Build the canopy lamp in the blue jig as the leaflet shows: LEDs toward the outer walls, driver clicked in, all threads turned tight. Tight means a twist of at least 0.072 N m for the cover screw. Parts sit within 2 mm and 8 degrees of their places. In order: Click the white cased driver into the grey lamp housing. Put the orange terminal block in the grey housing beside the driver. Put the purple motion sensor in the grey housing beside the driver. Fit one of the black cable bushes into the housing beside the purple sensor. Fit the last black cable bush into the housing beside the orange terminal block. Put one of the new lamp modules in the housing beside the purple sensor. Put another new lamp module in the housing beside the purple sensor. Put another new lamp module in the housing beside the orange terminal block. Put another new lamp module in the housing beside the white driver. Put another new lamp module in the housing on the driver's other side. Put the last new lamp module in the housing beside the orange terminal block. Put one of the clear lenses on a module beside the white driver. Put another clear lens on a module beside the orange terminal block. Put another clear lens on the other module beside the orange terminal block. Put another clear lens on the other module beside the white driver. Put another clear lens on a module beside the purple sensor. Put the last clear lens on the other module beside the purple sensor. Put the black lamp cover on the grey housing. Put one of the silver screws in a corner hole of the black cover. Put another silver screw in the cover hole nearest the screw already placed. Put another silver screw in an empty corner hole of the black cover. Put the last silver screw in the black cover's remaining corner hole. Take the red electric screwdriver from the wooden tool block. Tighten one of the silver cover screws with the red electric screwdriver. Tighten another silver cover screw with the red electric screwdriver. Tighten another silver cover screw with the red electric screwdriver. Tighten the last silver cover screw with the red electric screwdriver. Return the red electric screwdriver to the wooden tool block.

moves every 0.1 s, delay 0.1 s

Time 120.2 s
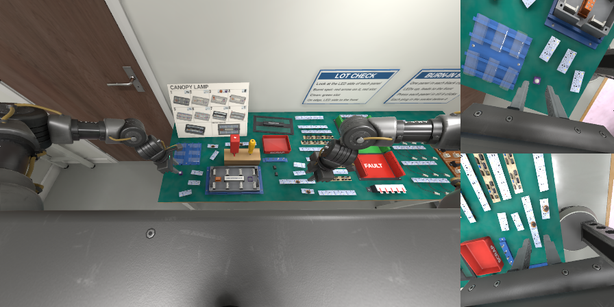C561 R586662313500600500500500400026e638562299 L432677329517598503518500402034e373572310

hold
hold
L500515499
L500530498
L500531498
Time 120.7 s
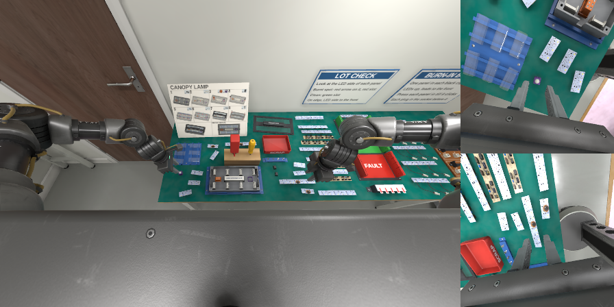C561 R586662313500600500500500400026e637562300 L432679329517598503518500402034e373573311

L500521500
L500515500
L500514499e507507502
L500510500
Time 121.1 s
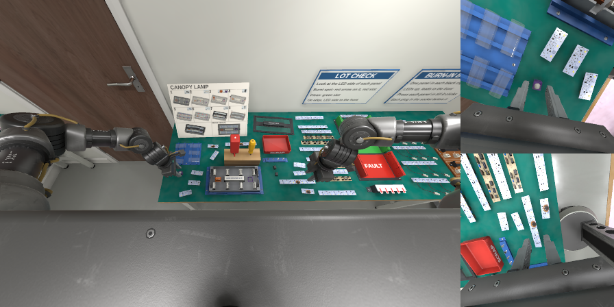C561 R586662313500600500500500400026e638562299 L432689329517598503518500402034e376580310

L500505500
L500502500
hold
L500500500500501500476
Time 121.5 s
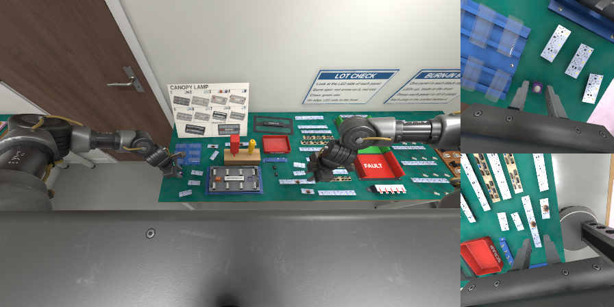C561 R586663313500600500500500400026e637562299 L433692329517598503518500402034e377581310

hold
hold
hold
hold
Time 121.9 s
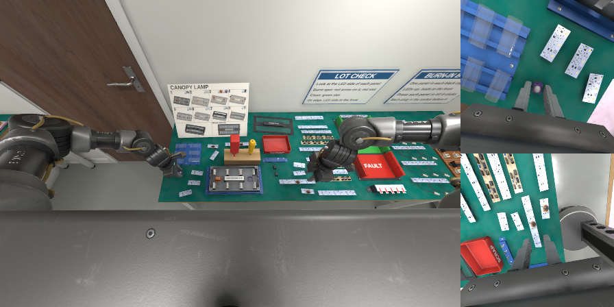C561 R586663313500600500500500400026e637562300 L433692329517598503517500401019e378581311

hold
hold
L500500500500500500493
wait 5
L500492499
L500483499
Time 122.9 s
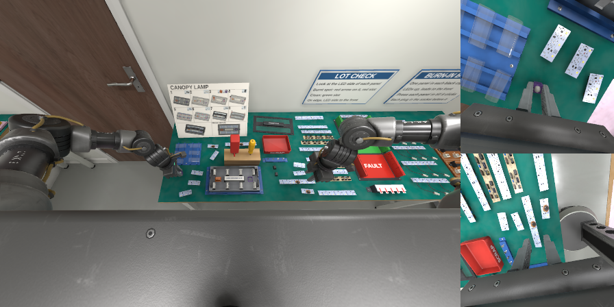C561 R586663313500600500500500400026e637562300 L433692329517598503517500401017e378581311

L504470500
L511463499
L526470498500501500500
L539484496500502501500
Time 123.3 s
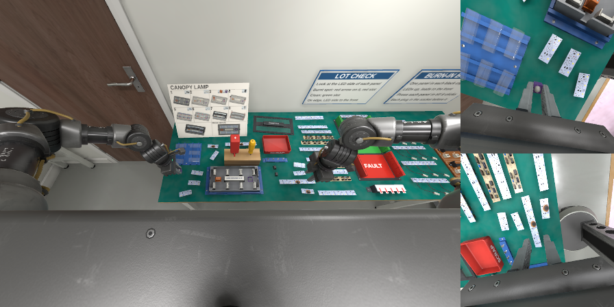C561 R586663313500600500500500400026e638562300 L435682329517598503517500401017e375575311

L550494496500503501500
L554498496500503500500
L556500495499503500500
L556499495500503500500e550507522
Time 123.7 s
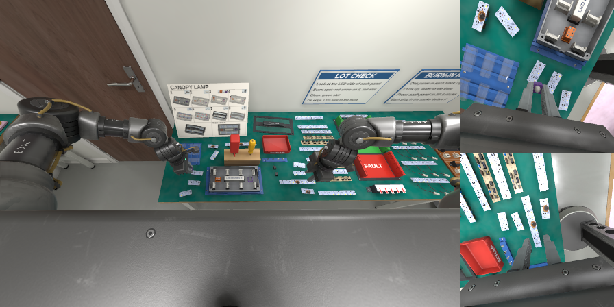C561 R586663313500600500500500400026e637562299 L452677327517599503514500401017e388577320

L555499495500503500500e551506519
L555499495500503500500e552506516
L556499494500503500500e553507512
L555499495500503500500e553506509
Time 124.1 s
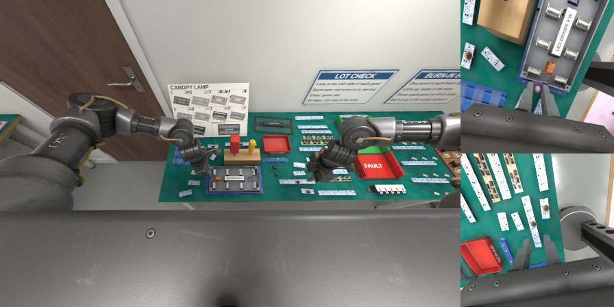C561 R586663313500600500500500400026e637562300 L475677325517599502510500400017e409580328

L554499495500503500500e553505506
L555499495500503499500
L555499495501503500500
L556499494501503500500
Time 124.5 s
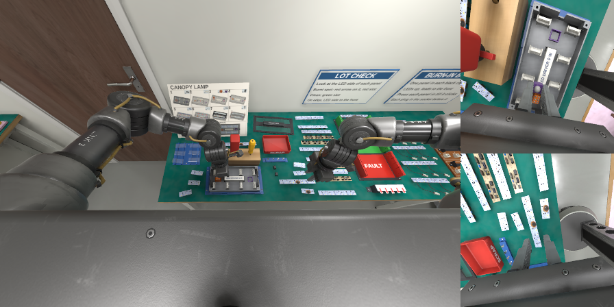C561 R586663313500600500500500400026e637562300 L497677323517599501505500400017e431582330

L555499494500503500500
L552500496
L538505497500502499500
L519511498
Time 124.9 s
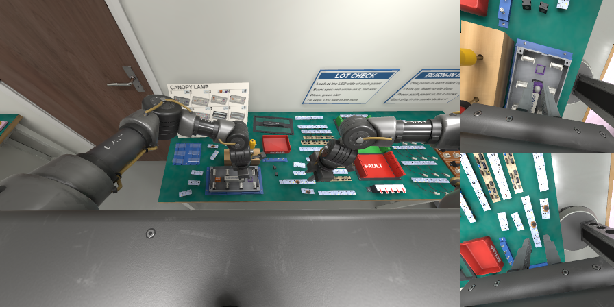C561 R586663313500600500500500400026e637562300 L520677321517599500502500400017e453583328

L506510499
hold
hold
hold
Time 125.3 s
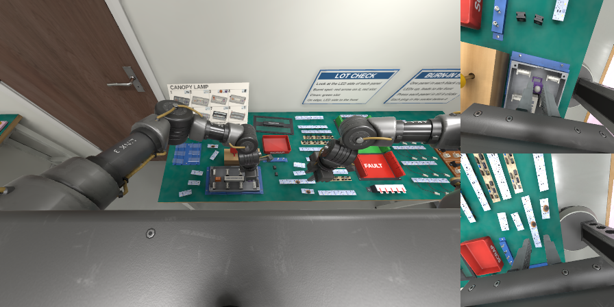C561 R586662313500600500500500400026e638562299 L525680320518598500500500400017e458585325

L500500500
hold
hold
L499515499
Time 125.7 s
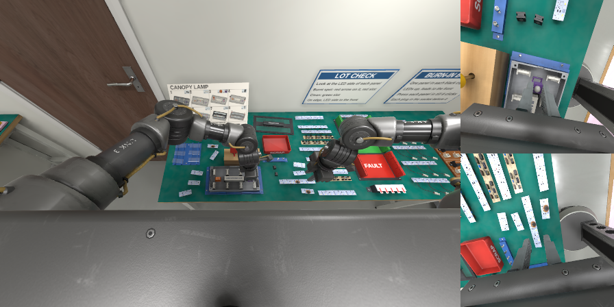C561 R586663313500600500500500400026e637562300 L525680320518598500500500400017e458585325

L499527499
L499526498
L500514500
L499509500
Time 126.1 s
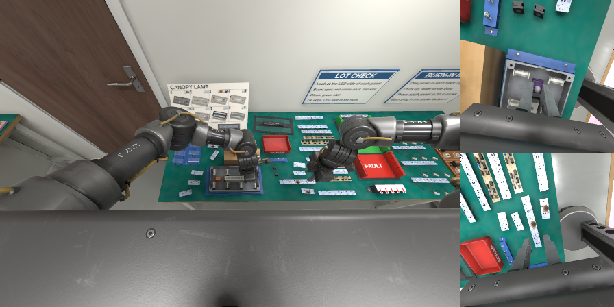C561 R586662313500600500500500400026e637562300 L525688320517598500500500400017e459590323

L500507500
L500504500
hold
hold
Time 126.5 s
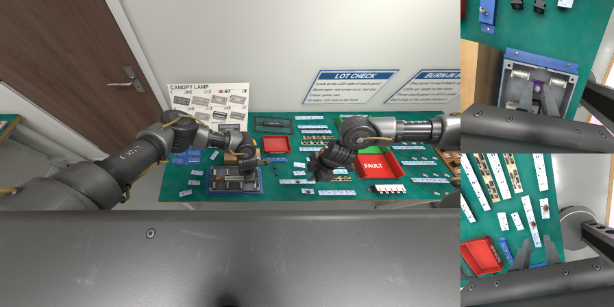C561 R586662313500600500500500400026e638562300 L525690320518598500500500400017e459591322

L500503500500500501511
hold
hold
L500502500
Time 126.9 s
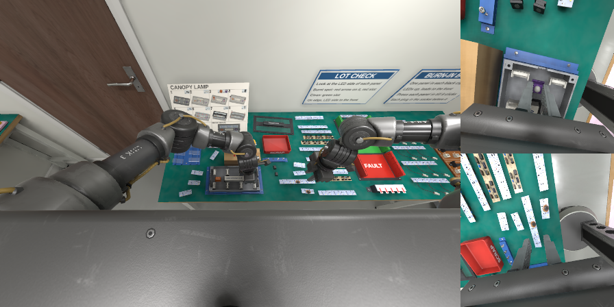C561 R586663313500600500500500400026e637562300 L525690320517599500500500400025e460591322

hold
hold
hold
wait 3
R498501500500497500500 L500498500
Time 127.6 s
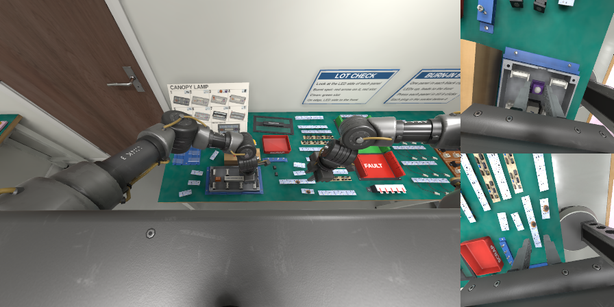C561 R586663313500600500500500400026e637562299 L525691320517599500500500400028e460592322

R490505505500485500500 L498486500
R482509510500471500500e481505520 L494474500
R477512513500463499500e476507525 L486467500
R476512514500461499500e476507524 L477469499
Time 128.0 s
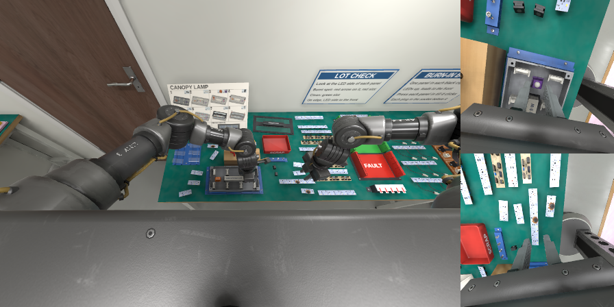C561 R581665316500600500527500404026e633563304 L523684320517599501500500400028e457589324

R476512513500461500500e476508521 L464477497500500501500
R477511512500461500500e476506520 L452486496500500503500
R477512512500461500500e477507518 L447492495499500503500
R476512513500461500500e475507518 L445493496499500503500
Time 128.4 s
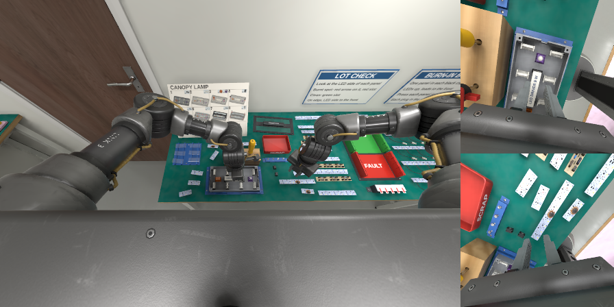C561 R572670321500600500574499433026e624566313 L508675319515599501500501400028e445582329

R477512513500462500500e474506517 L445494495499500503500
R478512512501463500500e475506515 L444493496500500503500
R482512510501470501500e479506511 L445493495500500503500
R487511507500478500500 L445493495
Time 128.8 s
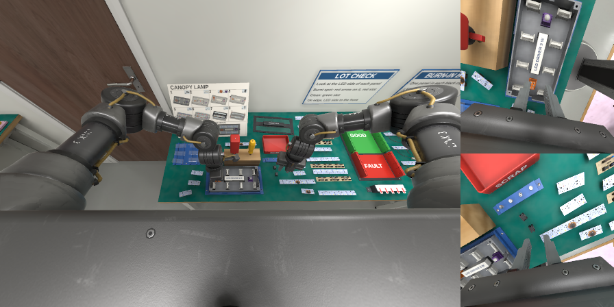C561 R563676326500600500598500479026e613569320 L485672317511599501500501400028e426579331

R494508503500489500500 L446493495500500503500
R498504501 L445493496499500503500
R500502500 L446493496499500503500
L445493496500500503500e453485486
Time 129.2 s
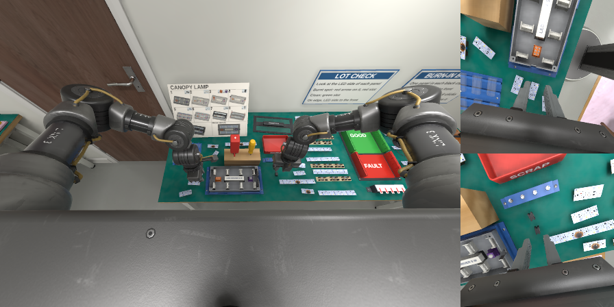C561 R561678327500600500600500493026e609571322 L463669316508600500500500400028e406575328

L445493495500500503500
L445493496
L445493496500500502500
R500500500500499500500 L445493496500500503500
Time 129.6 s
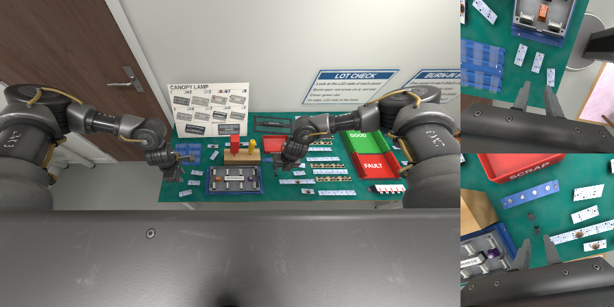C561 R560679327500600500600500493026e609571322 L440666314505600500500500400028e386569321

L446493495500500503500
L448492496500500503500e460483468
L456494496
L467496497500500502500
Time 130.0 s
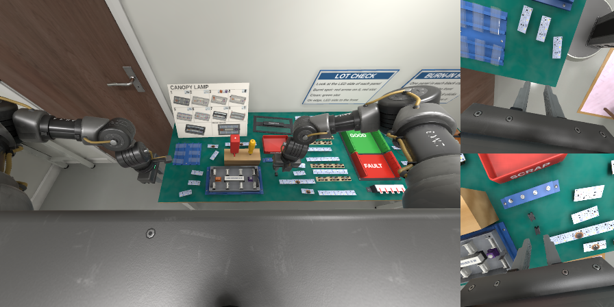C561 R561679327500600500600500494026e609571322 L419664312501600501500501400028e367563308

R500500500 L480498498
L491498500
L497499500
hold
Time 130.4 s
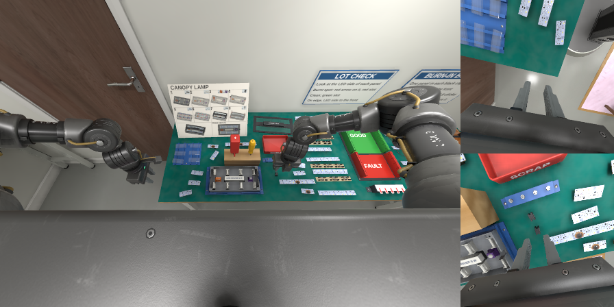C561 R561679327500600500600500494026e609571322 L411663312500600501500501400028e361561301

hold
R500518500500501500500
R501535500
R501538499
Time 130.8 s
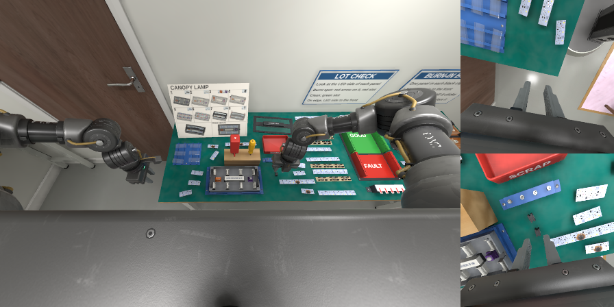C561 R561683328500600500600500493026e608573322 L411663312500600501500501400028e361561301

R501528500
R500516500
R500507499
hold
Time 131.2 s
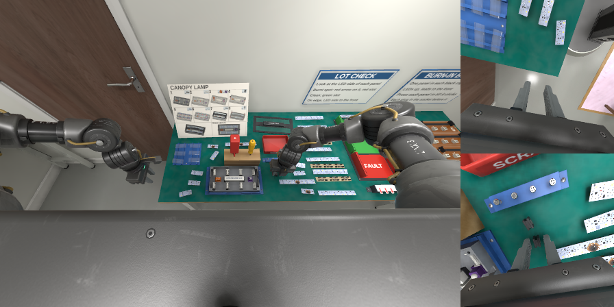C561 R561694327500600500600500493026e605582320 L411663312500600501500501400028e360561301

hold
R500500500500500500481
hold
R500500500 L500500500
hold
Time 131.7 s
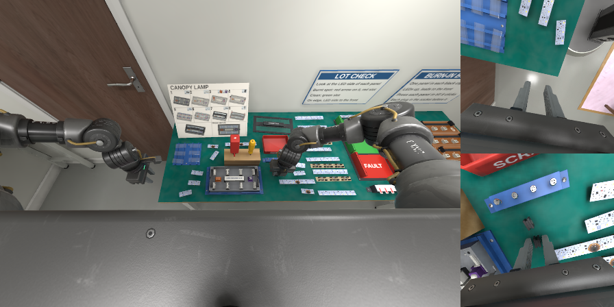C561 R561694327500600500600500493014e605582320 L411663312500600501500501400028e360561301

hold
hold
R500493500500500500496
R500483500
R497468499
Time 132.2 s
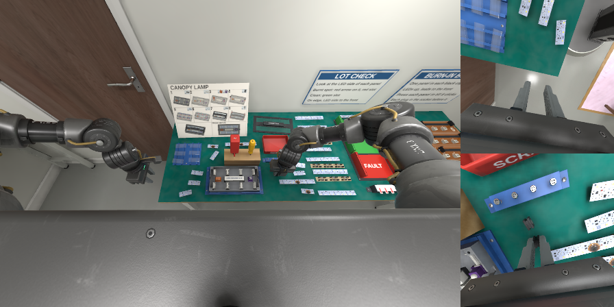C561 R561693327500600500600500493011e606581320 L411663312500600501500501400028e360561301

R491460497500500500500e502474509
R475467493500498500500e486481514
R460483488499497500500e469495517
R449494485499496500500
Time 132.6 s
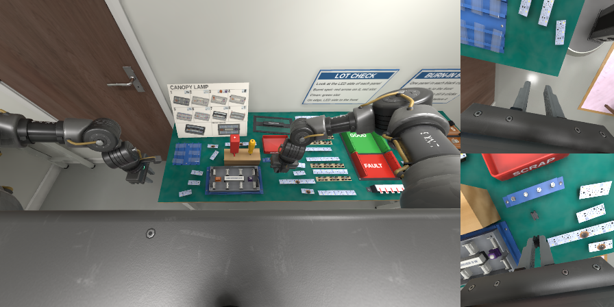C561 R556679326500600501600500494011e605573323 L411662312500600501500501400028e360560301

R448500485500495499500
R461507489
R478512494500498500500
R493510497
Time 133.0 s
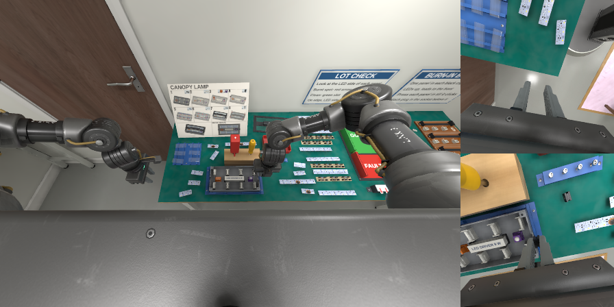C561 R537679321501600500600499500011e588576329 L411662312500600501500501400028e361560301

hold
R501501500
hold
hold
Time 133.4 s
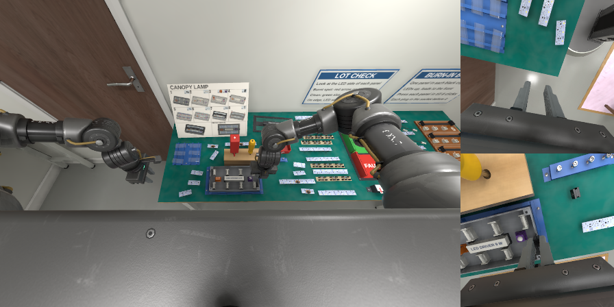C561 R535681320500600500600500500011e586579329 L411662312500600501500501400028e360560301

hold
hold
hold
hold
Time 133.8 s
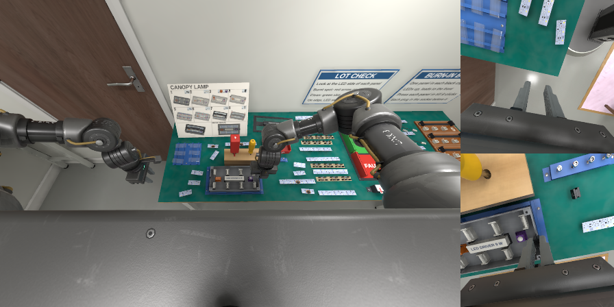C561 R535681320500600500600500500011e586579329 L411662312500600501500501400028e360560301

R499504501
R499509501
R500510500
R500507500
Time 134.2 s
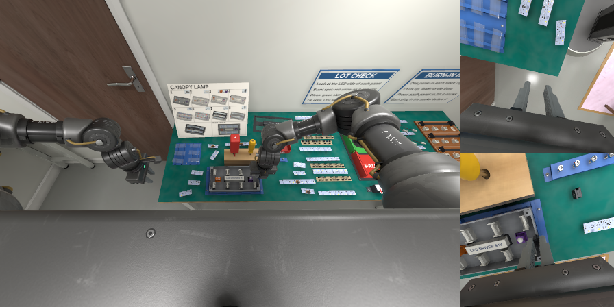C561 R535683321500600500600500500011e586580328 L411662312500600501500501400028e360560301

R500506500
R500505500
R501504500
hold
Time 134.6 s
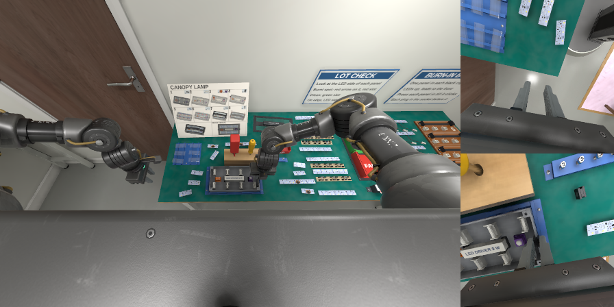C561 R535686320500600500600500500011e585582328 L411662312500600501500501400028e360560301

hold
hold
R500506500
R500511500
R500509500
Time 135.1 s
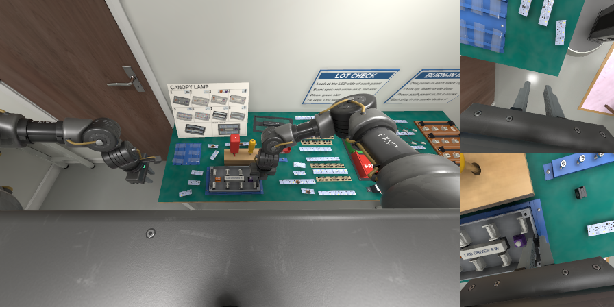C561 R535687320500600500600500500011e585583327 L411662312500600501500501400028e360560301

hold
hold
R500503500500500500510
R500503500500500500507
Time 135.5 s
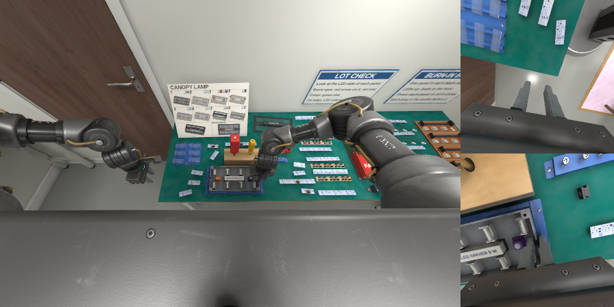C561 R535689321500600500600500500011e585584327 L411662312500600501500501400028e360560301

hold
hold
hold
hold
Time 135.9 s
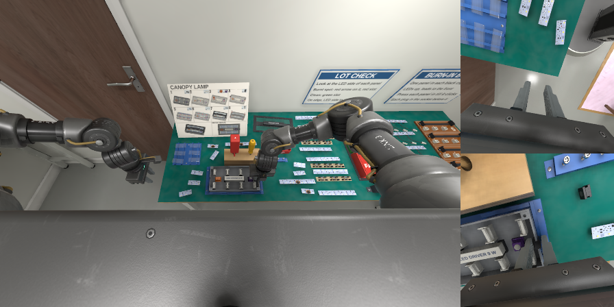C561 R535689320500600500600500500018e585584327 L411662312500600501500501400028e360560301

R500492500
R500479500
R505471504500500500508e508476507
R513472509500499500500
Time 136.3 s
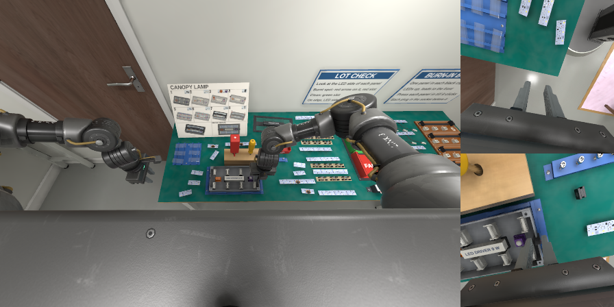C561 R535684321500600500600500501018e585582328 L411662312500600501500501400028e360560301

R524479516500498500500
R533489522500497500500
R540495528500497500500
R542498529500497500500
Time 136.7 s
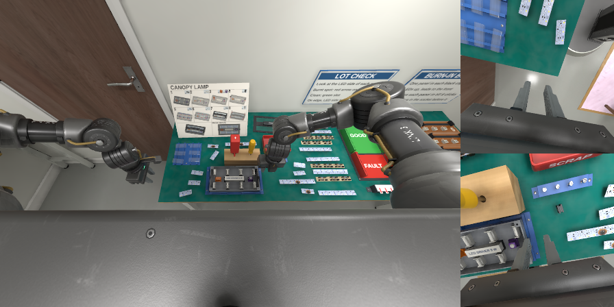C561 R546677328500600500600500504026e594573328 L411663312500600501500501400028e361560301

R536500525500497500500
R526504517500497500500
R515505510
R506504504
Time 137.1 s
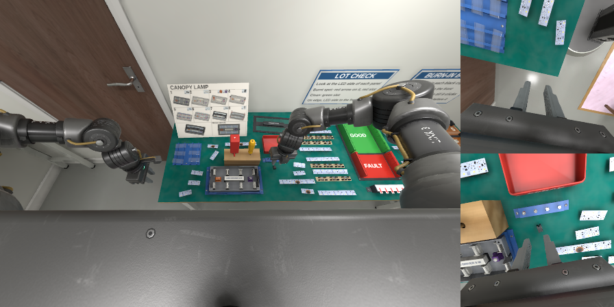C561 R558678337500600500600500508026e604570325 L411662312500600501500501400028e360560301

hold
hold
hold
R501519500500494500500
R502536500500488500500e489520499
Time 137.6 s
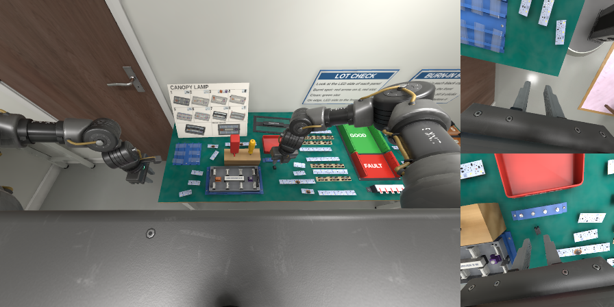C561 R559678337500600500600500508026e605570324 L411663312500600501500501400028e360560301

R503538500500490500500e488522499
R501527501
R500516500
R500507499
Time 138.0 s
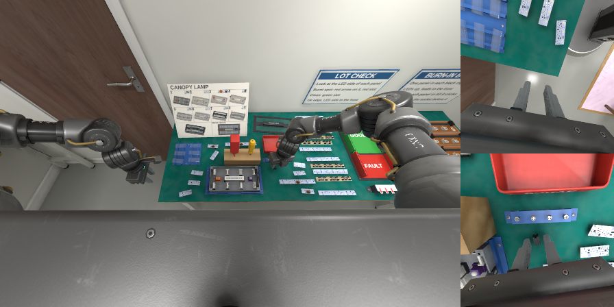C561 R560691337500600500598500519026e601578323 L411662312500600501500501400028e360560301

hold
hold
hold
R500500500500500500481
hold
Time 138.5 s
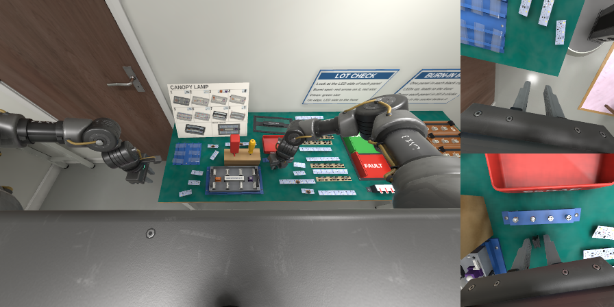C561 R560693337500600500598500519026e601579323 L411662312500600501500501400028e360560301

R500500500
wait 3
R500500500500500500496
hold
hold
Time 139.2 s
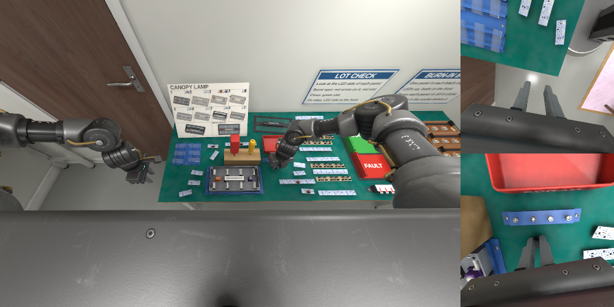C561 R560693337500600500598500519011e601579323 L411662312500600501500501400028e360560301

R500492500
R499482500
R497467499
R493457495
R482457489500504500500
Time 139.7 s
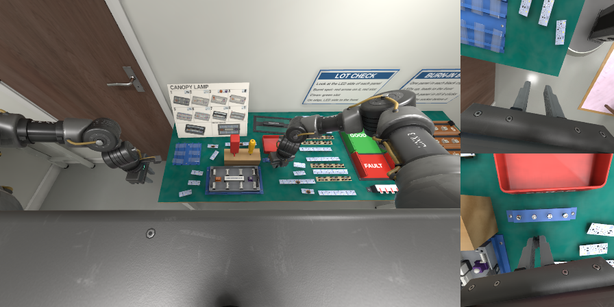C561 R560687337500600500598500519011e603575324 L411662312500600501500501400028e360560301

R470467482499508500500e485483511
R458474478499511500500
R451477477499511500500
R449481480499508499500
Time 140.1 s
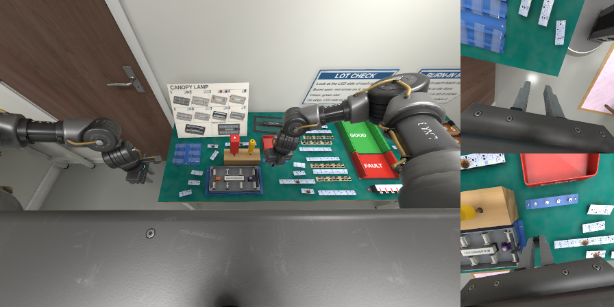C561 R548672331499600501600500510011e598567328 L411662312500600501500501400028e360560301

R449483485500505499500
R449486489500503500500
R449489492
R446490494e445497506
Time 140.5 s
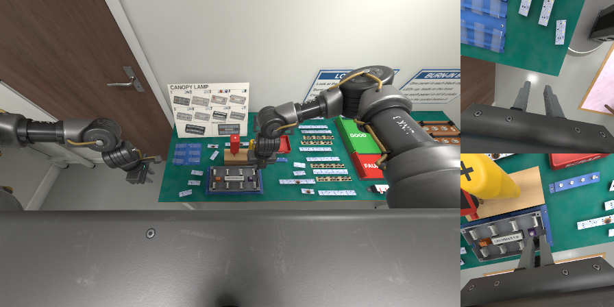C561 R528665325500600500600500501011e581566333 L411662312500600501500501400028e361560301

R445490495e446494504
R444490496
R444490496
R444490496
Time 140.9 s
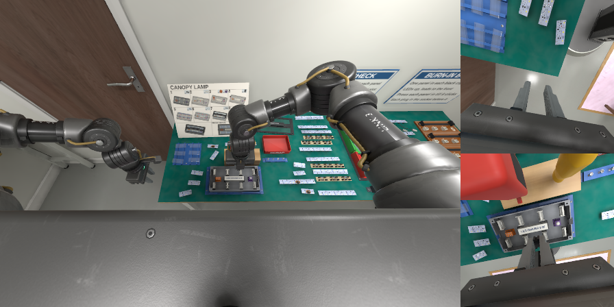C561 R506661323500600500600500501011e558565335 L411662312500600501500501400028e361560301

R445491496
R448494496
R452498496
R466504497
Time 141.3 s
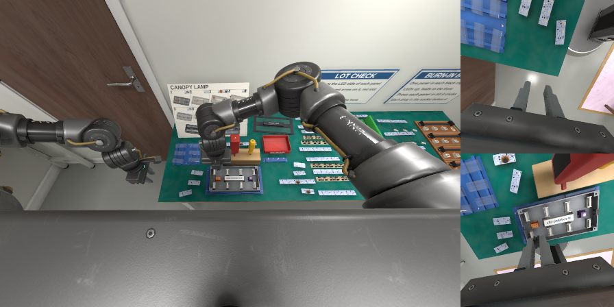C561 R483657321500600500600500501011e537564331 L411662312500600501500501400028e360560301

R482510498
R494515500
R499518500
R500520500
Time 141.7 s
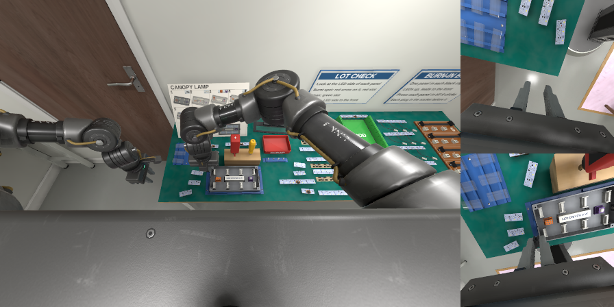C561 R474661320500600500600500501011e528567328 L411662312500600501500501400028e361560301

R500520500
R500521500
R500521500
R500521500
